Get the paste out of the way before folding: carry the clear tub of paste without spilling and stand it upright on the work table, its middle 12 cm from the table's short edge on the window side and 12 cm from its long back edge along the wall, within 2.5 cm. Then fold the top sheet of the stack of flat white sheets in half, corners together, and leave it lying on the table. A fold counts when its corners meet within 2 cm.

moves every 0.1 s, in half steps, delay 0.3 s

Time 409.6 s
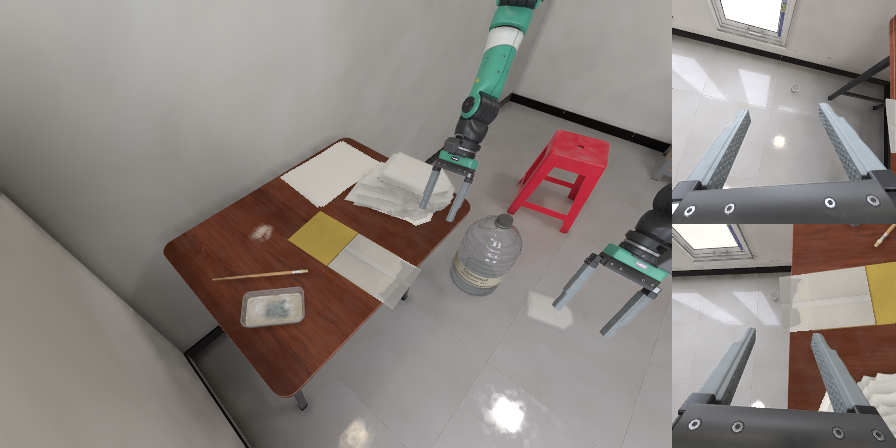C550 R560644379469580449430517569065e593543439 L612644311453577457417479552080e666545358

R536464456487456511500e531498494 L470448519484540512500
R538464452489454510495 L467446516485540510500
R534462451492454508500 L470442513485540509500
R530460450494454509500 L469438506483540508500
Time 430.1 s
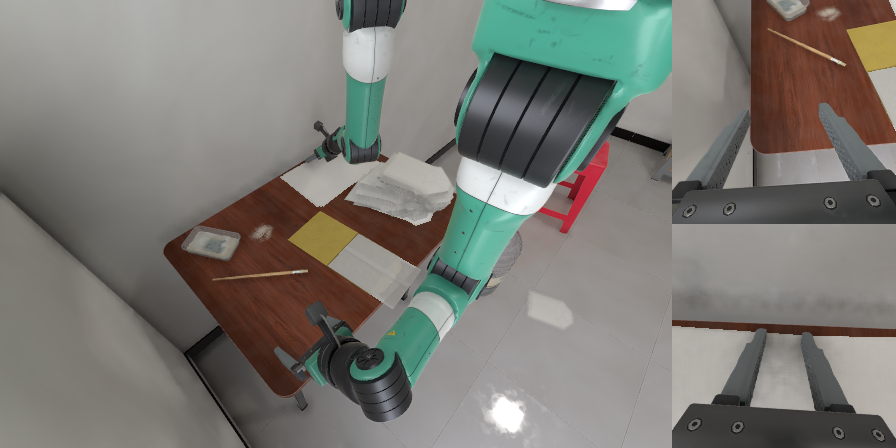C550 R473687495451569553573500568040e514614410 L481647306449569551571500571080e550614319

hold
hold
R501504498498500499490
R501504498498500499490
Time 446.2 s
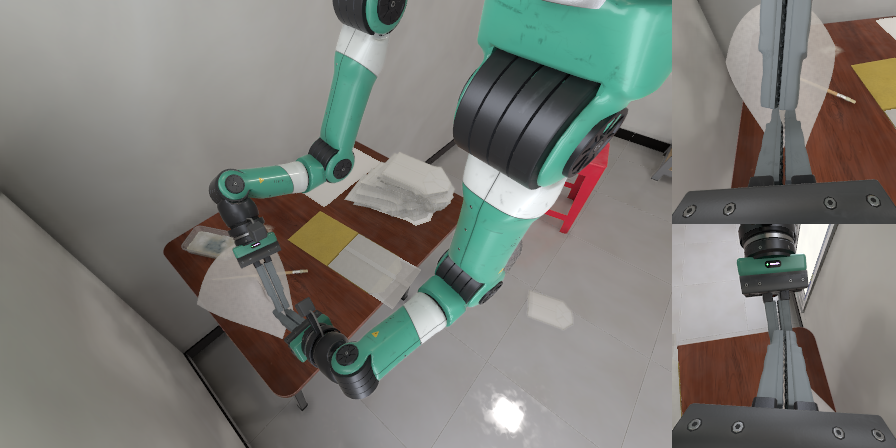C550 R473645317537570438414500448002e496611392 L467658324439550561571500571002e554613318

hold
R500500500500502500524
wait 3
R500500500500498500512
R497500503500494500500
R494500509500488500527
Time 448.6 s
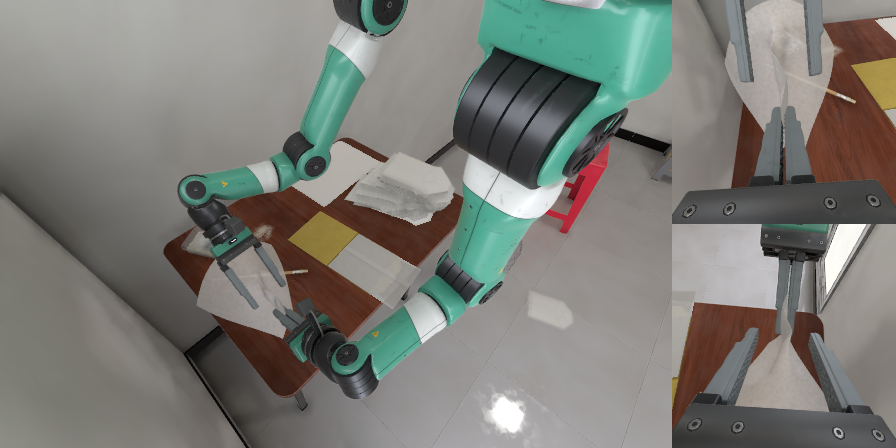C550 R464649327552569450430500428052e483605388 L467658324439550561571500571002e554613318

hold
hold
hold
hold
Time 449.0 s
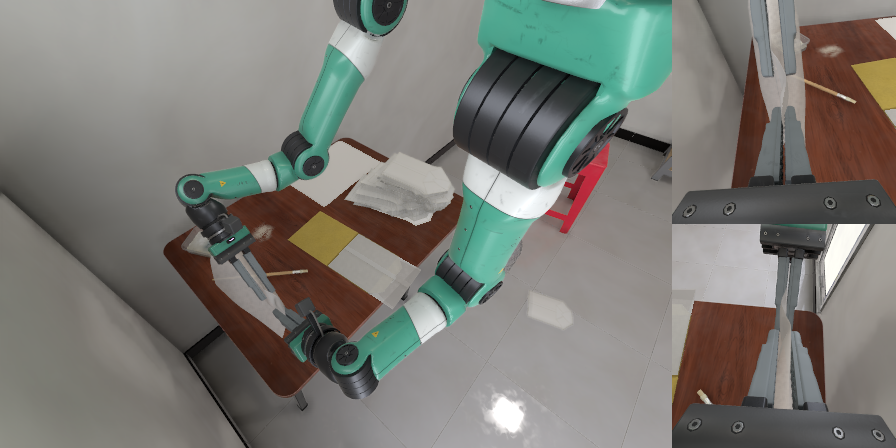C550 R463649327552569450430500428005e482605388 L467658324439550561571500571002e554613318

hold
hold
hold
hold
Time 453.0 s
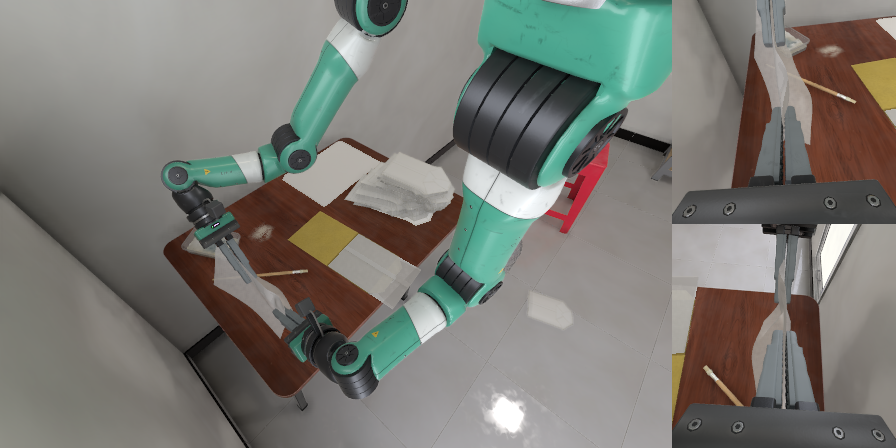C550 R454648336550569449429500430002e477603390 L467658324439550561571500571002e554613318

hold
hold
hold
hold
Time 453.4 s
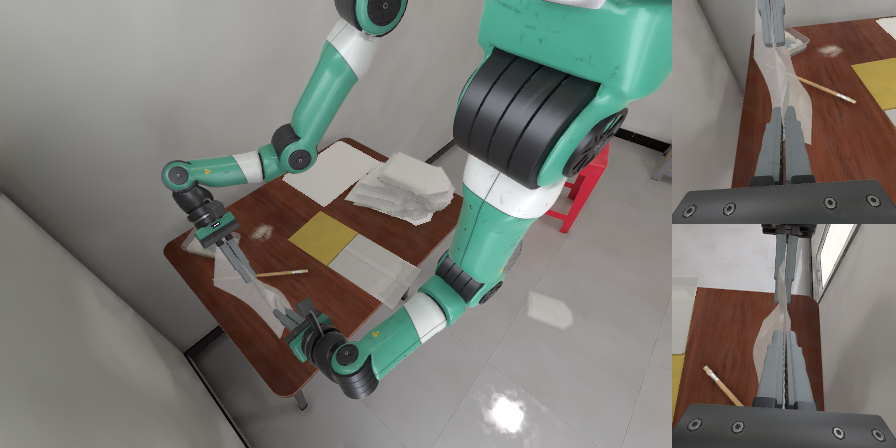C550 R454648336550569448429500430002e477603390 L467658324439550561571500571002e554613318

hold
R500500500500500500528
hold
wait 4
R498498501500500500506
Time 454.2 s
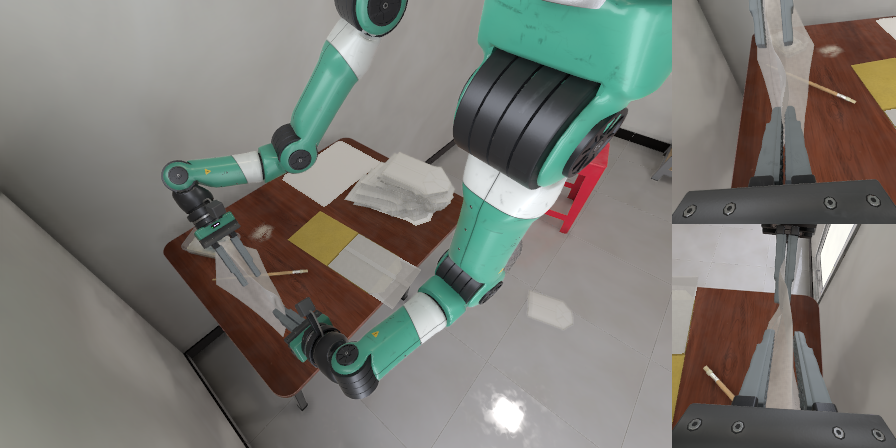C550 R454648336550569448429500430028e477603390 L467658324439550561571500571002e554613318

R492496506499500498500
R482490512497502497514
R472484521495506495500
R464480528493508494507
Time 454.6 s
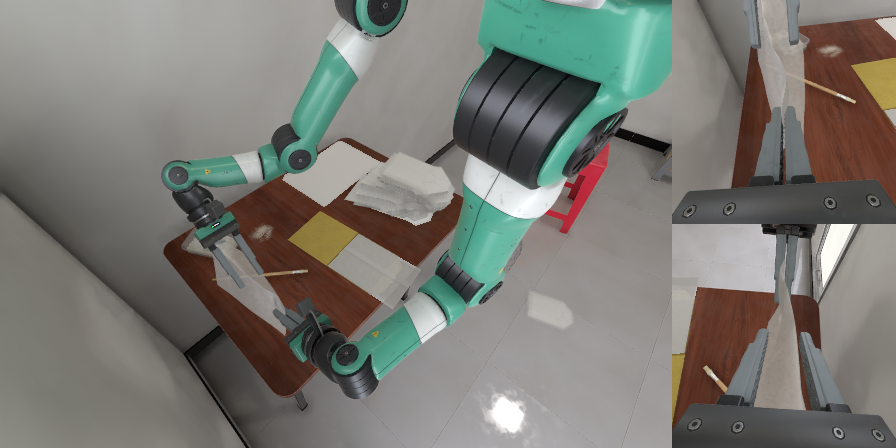C550 R453648336550569448429500430036e477603390 L467658324439550561571500571002e554613318

R466482526493508494500
R474486520495506495500
R487492511
hold
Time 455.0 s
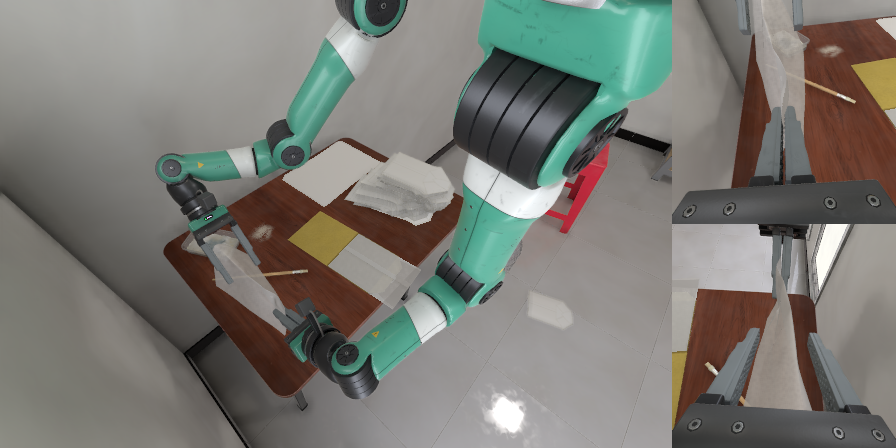C550 R449645339551566445427500432056e474601392 L467658324439550561571500571002e554613318

hold
hold
hold
R493500502500500500460
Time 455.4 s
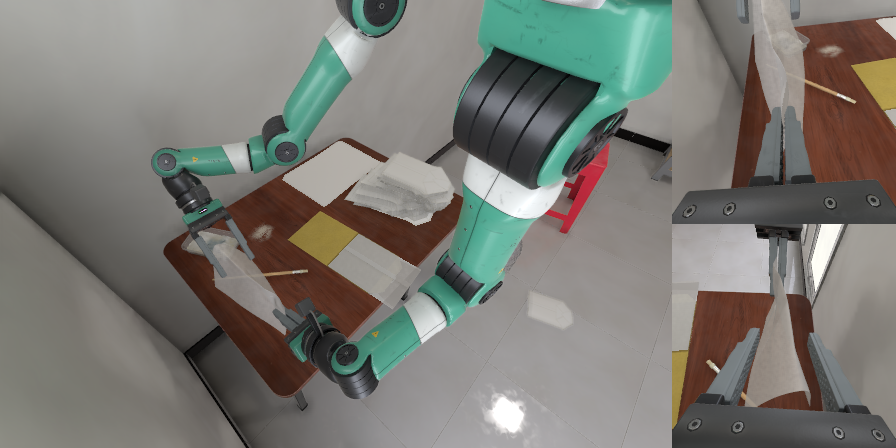C550 R446644341551564443425500434056e471600393 L467658324439550561571500571002e554613318

R488500505500500500460
R486500505500500500460
R491500504500500500460
R498500501
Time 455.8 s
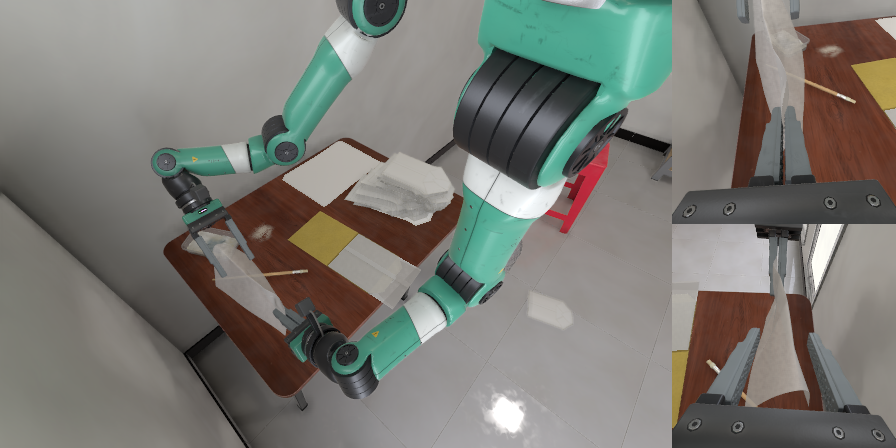C550 R446644341551564443425500434048e471599393 L468658324439550561571500571002e554613318

R500500500
hold
hold
hold
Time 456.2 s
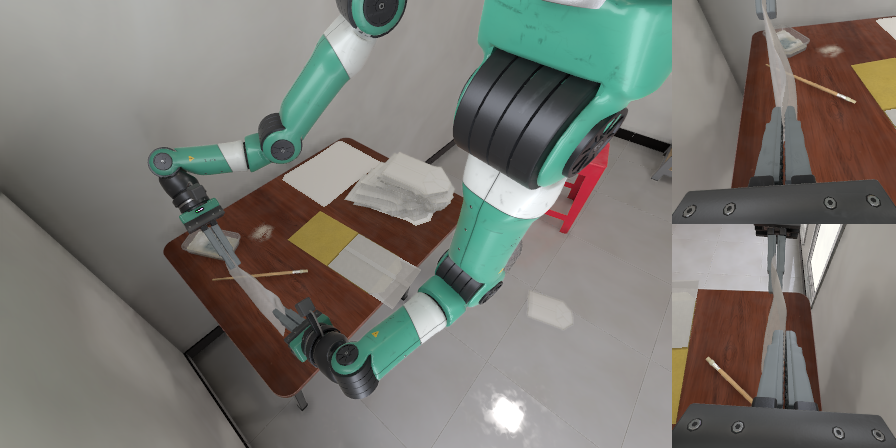C550 R445644342551564443425500434002e469598393 L467658324439550561571500571002e554613318

hold
L500500500500500500540
L500500500500500500540
L500500500500500500540
L500500500500500500540
L500500500500500500540
L500500500500500500534
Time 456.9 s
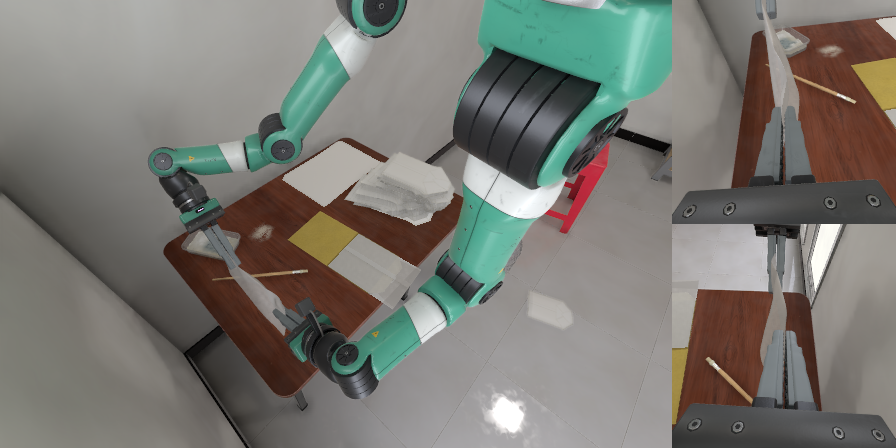C550 R445644342551564443425500434002e469598393 L467658324439550561571500571007e554613318

hold
hold
hold
hold
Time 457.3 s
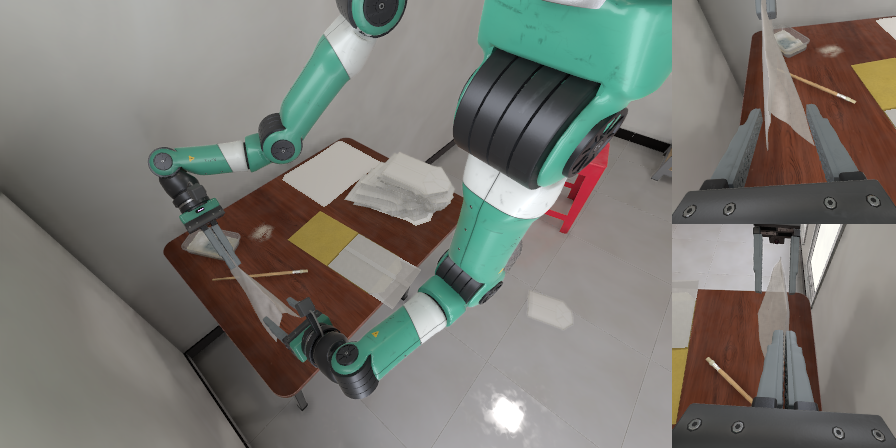C550 R445644342551564443425500434002e469598393 L467658324439550561571500571058e554613318

hold
hold
hold
L497498503501500502500
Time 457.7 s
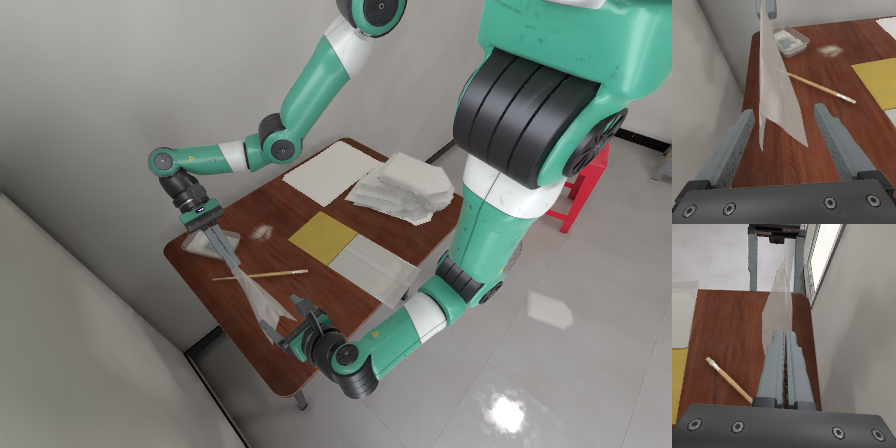C550 R445644342551564443425500434002e469598393 L467658324439550561571500571070e554613318

L492492506507500506494
L482484512515500514500
L475476516522500520489
L470472519526500526500
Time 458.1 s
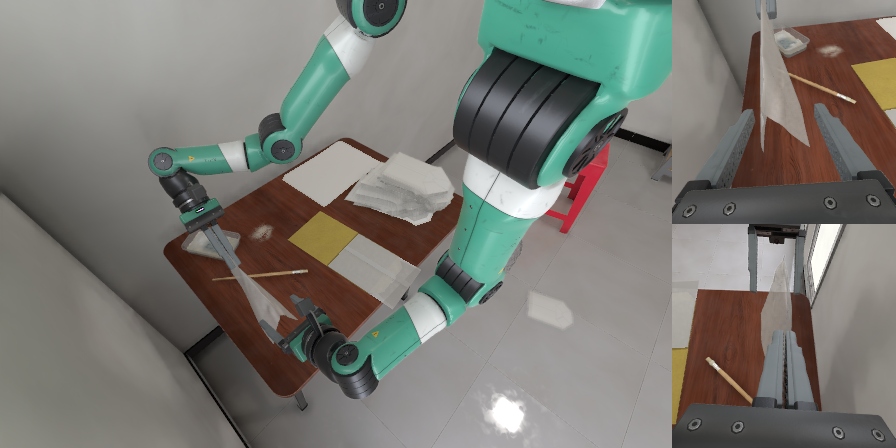C550 R445644342551564443425500434002e469598393 L467658324439549562571500571070e554613318

L468468520530500529495
L468466520531500531500
L468466520531498531496
L468466518529498530500
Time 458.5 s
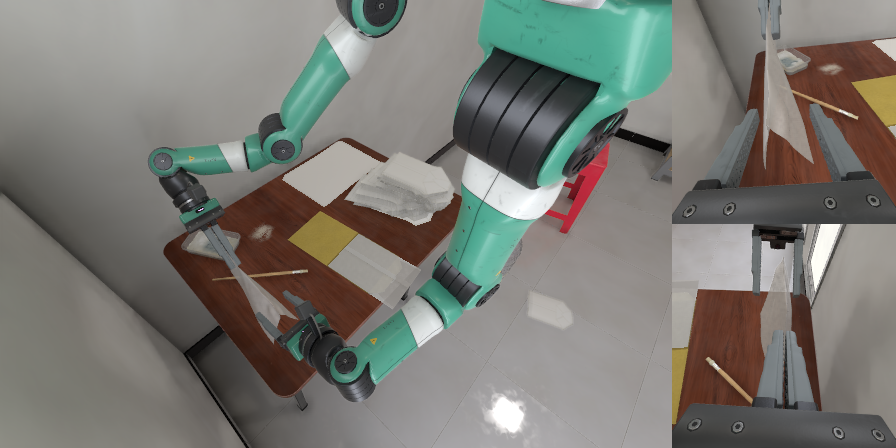C550 R445644342551564443425500434002e469598393 L464655326434537566571500571059e552614316

L471468517528498528500
L476474512521500522500
L483482508515500514500
L491490504508500508500
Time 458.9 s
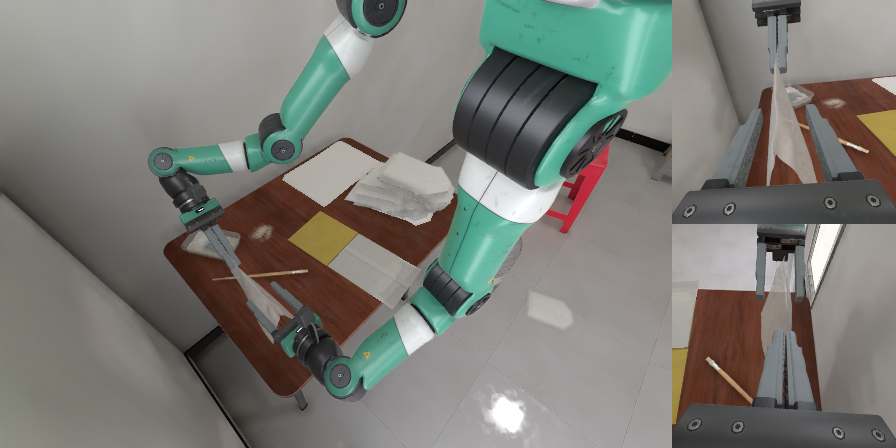C550 R445644342551564443425500434002e469598393 L458649330430512570571500571050e548614313

L498496501505500503497
L500500500502500501497
hold
L500500500500500500460
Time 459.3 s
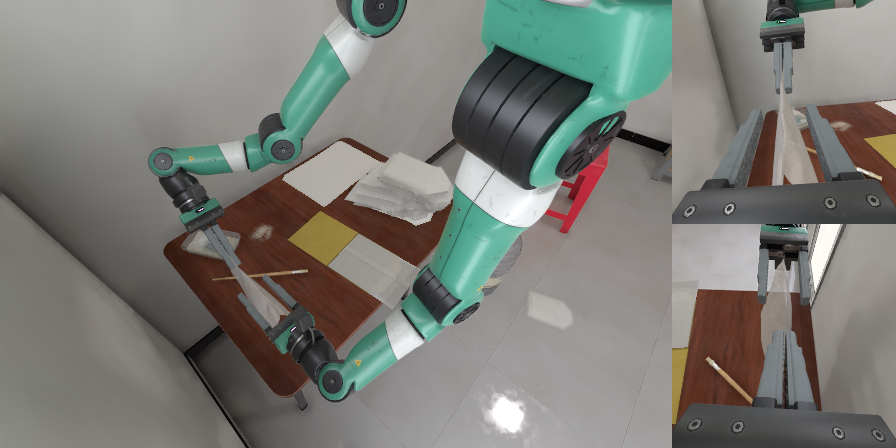C550 R445644342551564443425500434002e469598393 L455646331429497570570500571050e544615310

L500500500500500500460
L500500500500500500467
hold
hold
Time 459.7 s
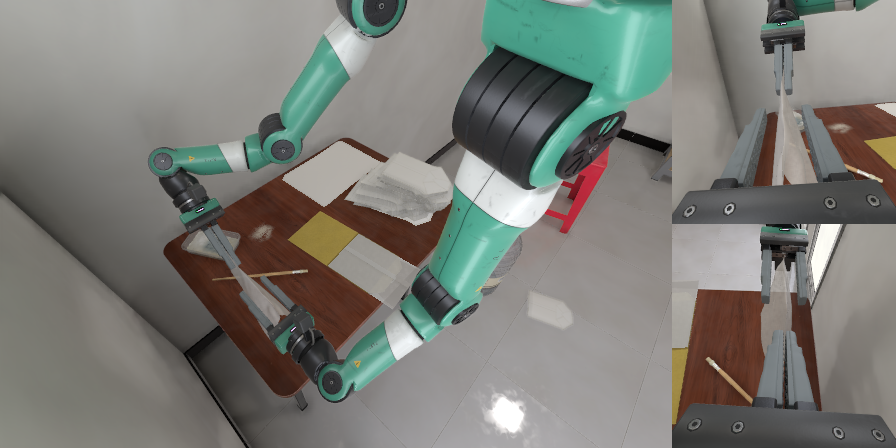C550 R445644342551564443425500434002e469598393 L455646331429496570571500571033e543615310

hold
hold
hold
hold
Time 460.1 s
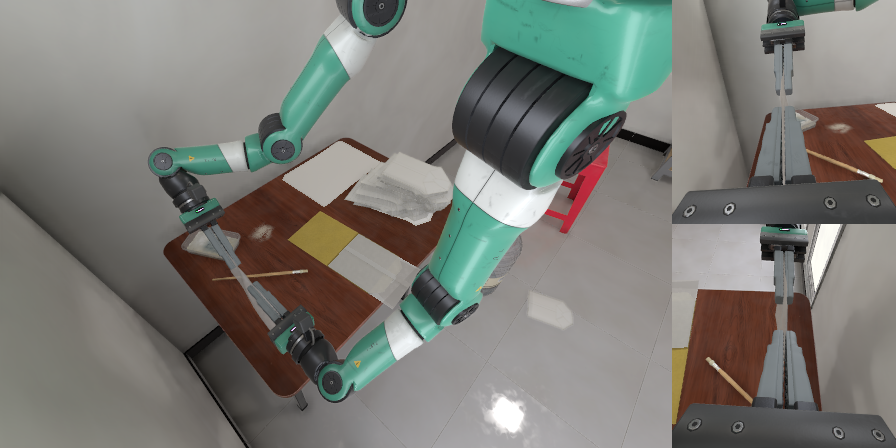C550 R445644342551564443425500434002e469598393 L455646331429496570571500571002e543615310

L500500500500500500538
hold
hold
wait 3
L503498497498498499505
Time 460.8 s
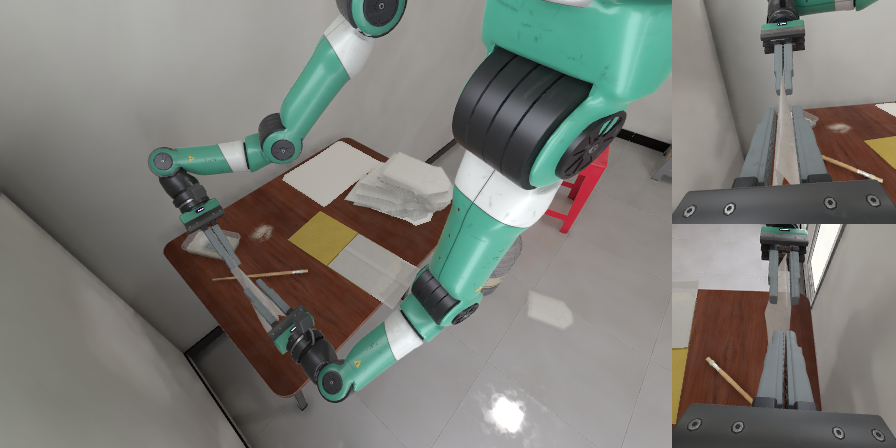C550 R445644342551564443425500434002e469598393 L455646331429496570571500571026e543615310

L508492492497498497500
L520482480493498494511
L536470466489496489500
L552462454484492483507
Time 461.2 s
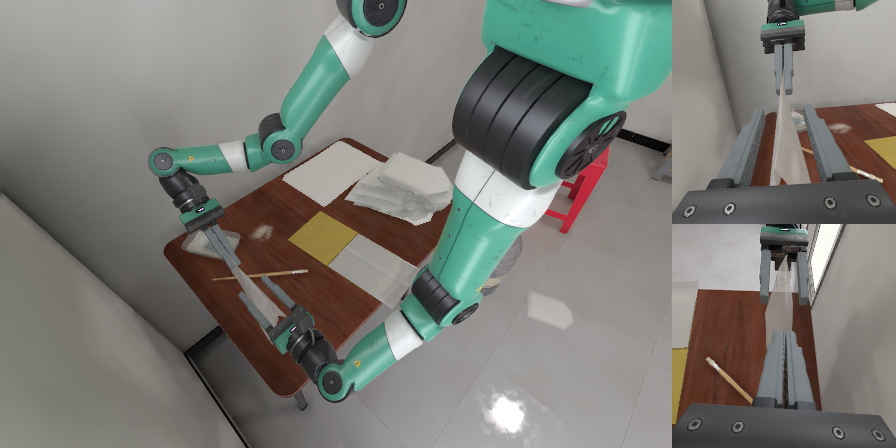C550 R445644342551564443425500434002e469598393 L455646331429497570570500571045e543615310

L565462449479488476500
R504500499500502500500 L573470449479486472503
R509500496501506496500 L575478452477484469500
R520500493504514493500 L576484454475482469503
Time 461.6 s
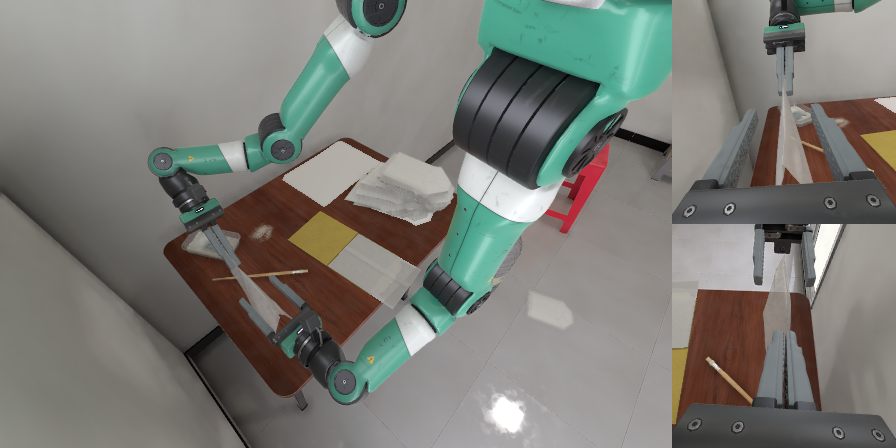C550 R445644342551564443425500434002e469598393 L460641326427505569569500573062e550614315

R533498486506524487500 L574486455475482469500
R544496483507532481500 L567488460479484472500
R551496480508538477500 L551492470485488479500
R553496479509540475500 L534496480490492485500
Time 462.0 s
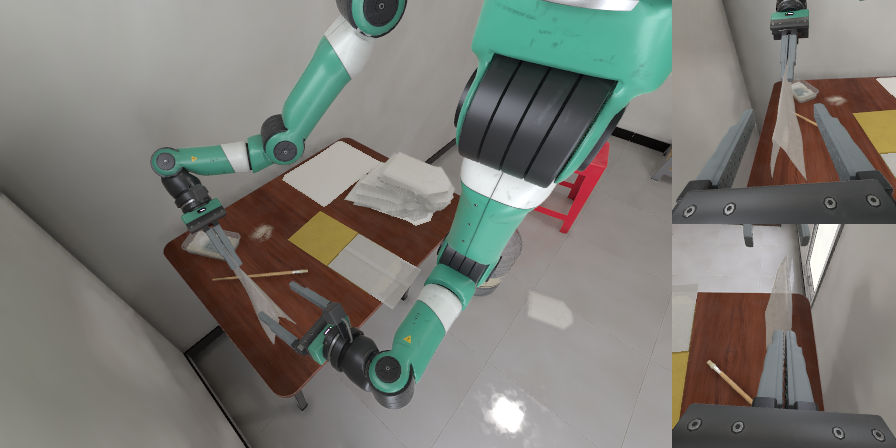C550 R446644341550564442423502436002e471600394 L472637318424526560562499579068e556612327

R555496479511540476500
R557496480509540475500
R555496479509540475500
R557498482507540475500
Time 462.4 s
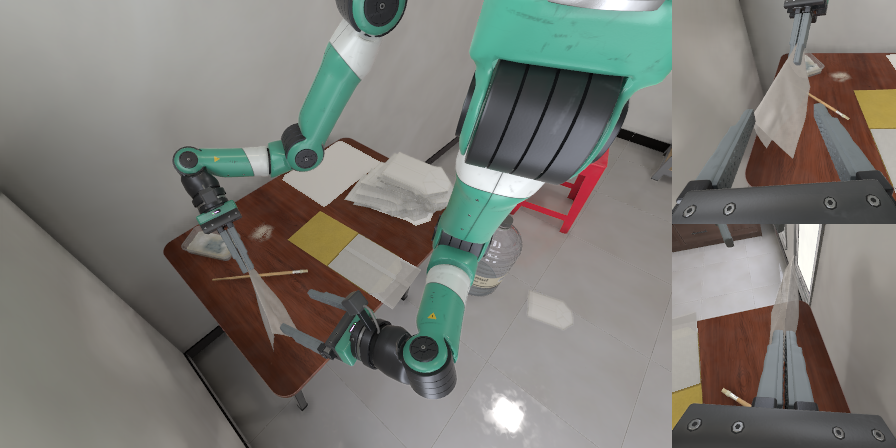C550 R454643338545562435413514453002e482606396 L482635312424543550555500584068e554610335

R558500484505540474500 L500498500
R559502489503540474500
R560502491501540473500
R562504494501540473500 L500500500
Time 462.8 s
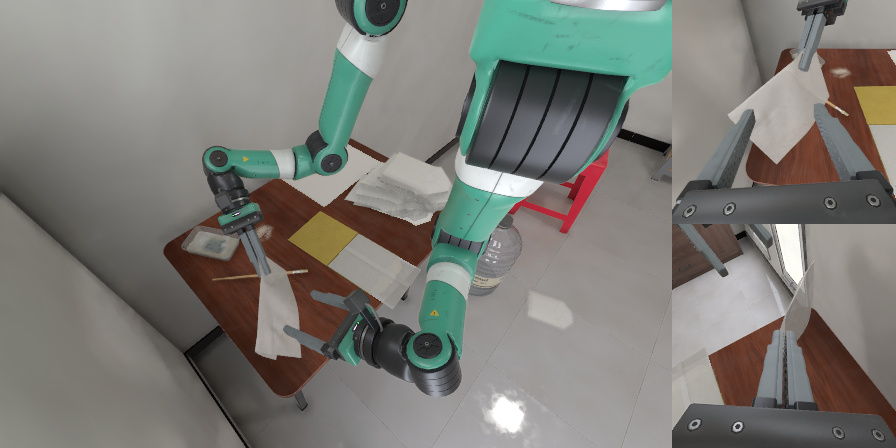C550 R463643335537560429407529475002e495612399 L483635312425544549554500584068e554609335

R563506496498538475500
R562508500496538474500
R564508502495538474500
R564510502493540473500
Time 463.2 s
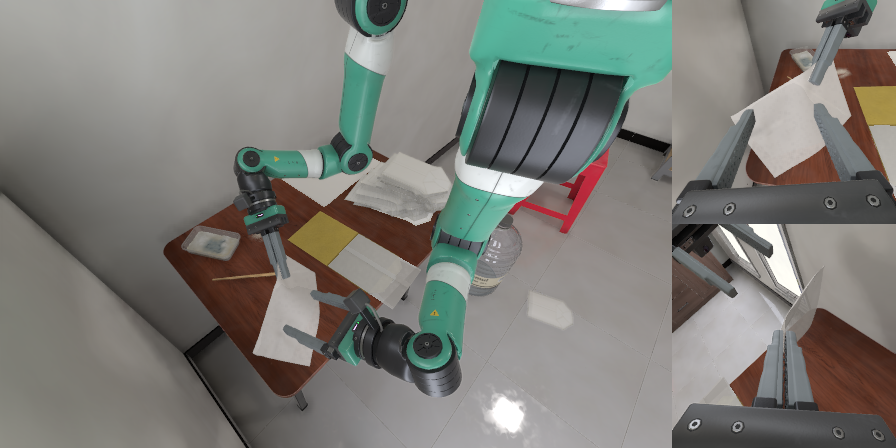C550 R473643333529556422410543498002e510614404 L483635312425544549554500584068e554609335

R564510502493540473500
R564510502493538473500
R561510504493538473500
R554512506493538473500
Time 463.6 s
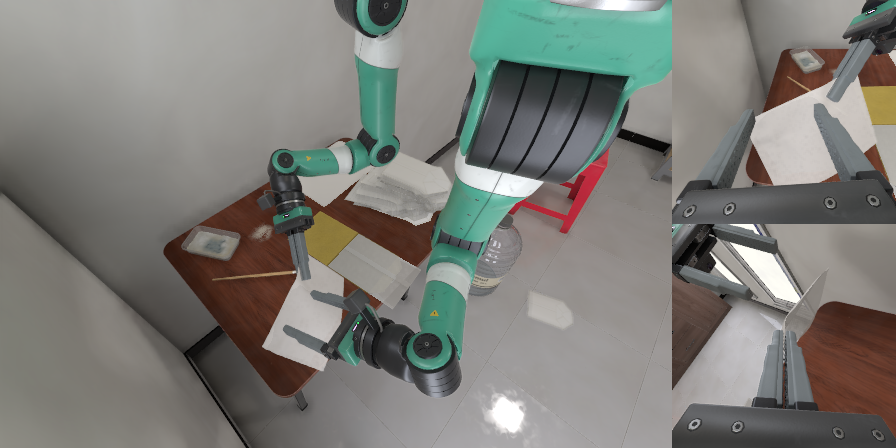C550 R484644333519551416419556516002e526614411 L483635312425544549554500584068e554610335

R539520508490538475500
R513532512490540477500
R477548515488540476500
R448564526489536480500
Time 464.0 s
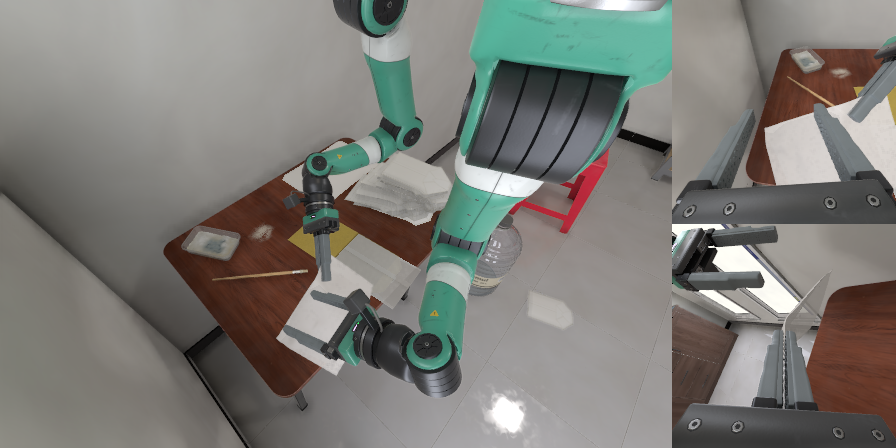C550 R494646334507545411434569530002e540609421 L483635312425544549554500584068e554610335

R428576539493530488500
R425582548497522495500
R432582552503514503500
R443580551507506506500
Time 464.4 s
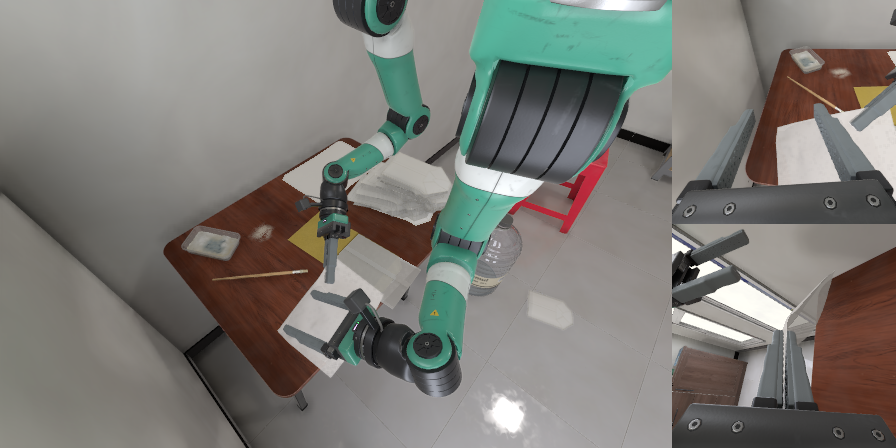C550 R493653336492539408452579538002e544606425 L483635312425544549554500584068e554609335

R453576544512502509500
R464574534512500509500
R474572526513500512500
R482566520513500512500
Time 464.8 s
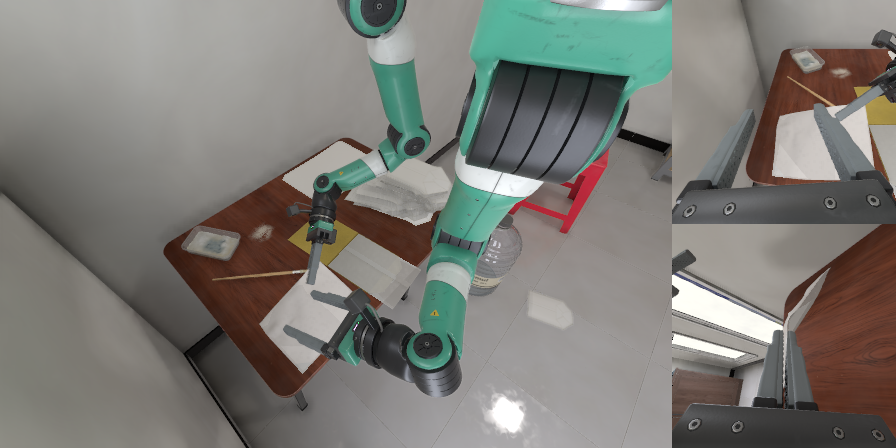C550 R481667344483538409456580542002e541610410 L483635312425544549554500584068e554609335

R488554513512500509500
R492538508509500506500
R497522505
hold
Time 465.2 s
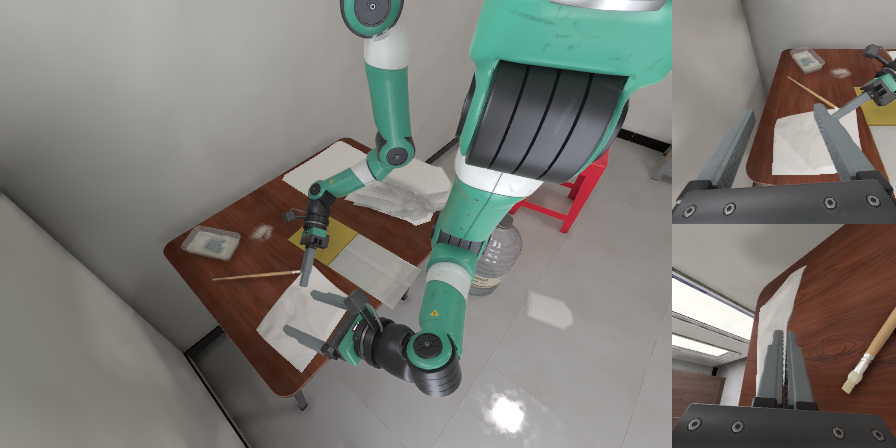C550 R476679349481543412451574546002e533612406 L483635312425544549554500584068e554609335

hold
hold
R500500500500500500518
hold
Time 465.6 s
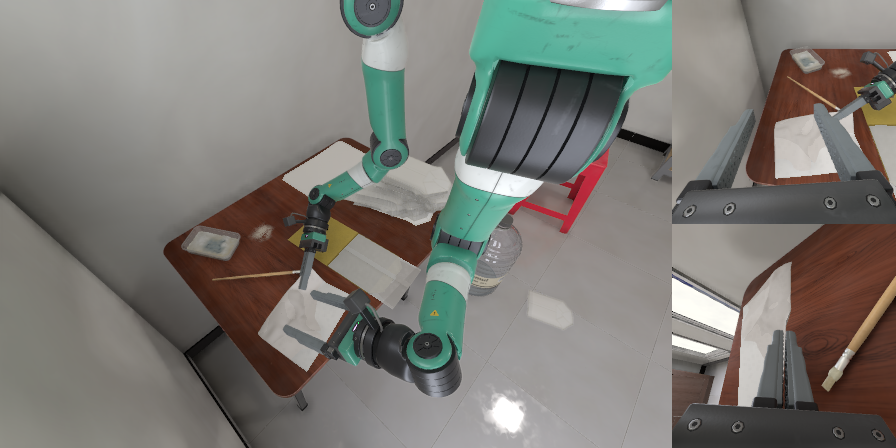C550 R475684350479545413449571549002e530613406 L483635312425544549554500584068e554609335

hold
hold
hold
R494496509
R487492519
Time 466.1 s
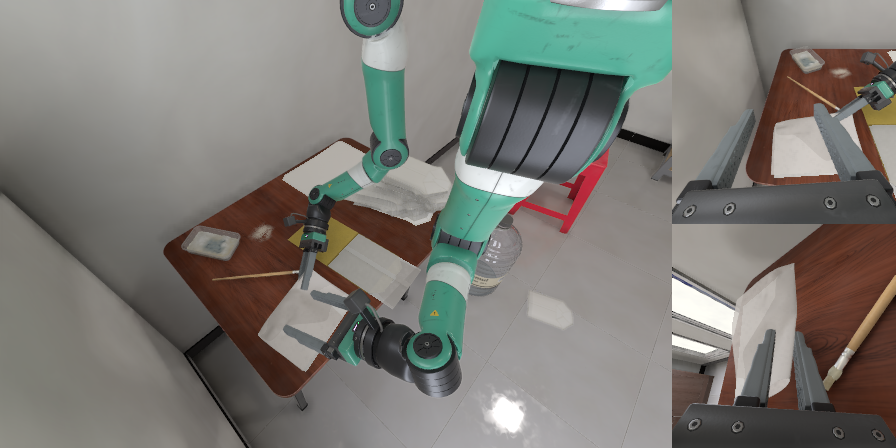C550 R475684350479545413449571549020e530613406 L483635312425544549554500584068e554609335

R476482535503500503500
R470474544509500504504
R470464544518498511500
R475460539528496518507
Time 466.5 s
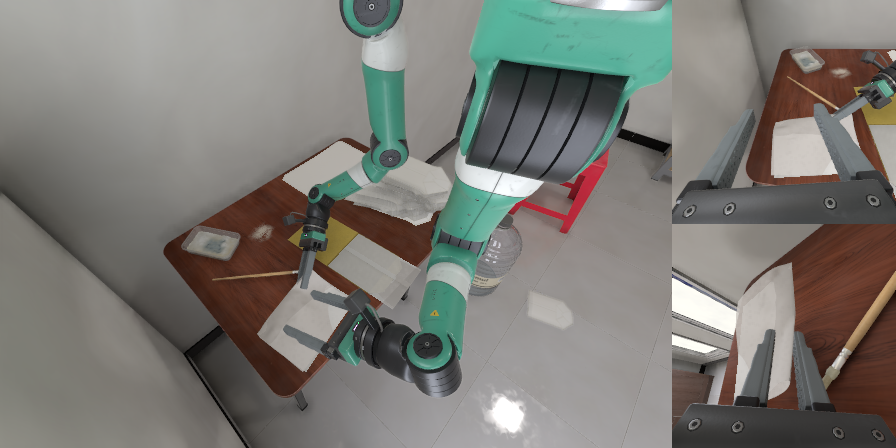C550 R474683352479545413449571549020e530613405 L483635312425544549554500584068e554609335

R480456530533494523500
R483456525537494526500
R482454522535496526500
R482456520535496526503
